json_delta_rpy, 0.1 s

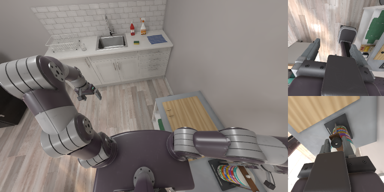R -44 -626 244, 0 -1 -100, -11 -99 0, 39. L 388 329 432, 0 0 -100, 0 -100 0, 94. Base. Camera 11 -6 995, 55 -3 -83, -6 -100 0

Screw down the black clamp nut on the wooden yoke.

{"right": {"rotation": {"roll": 0.1, "pitch": -0.1, "yaw": 11.2}}}
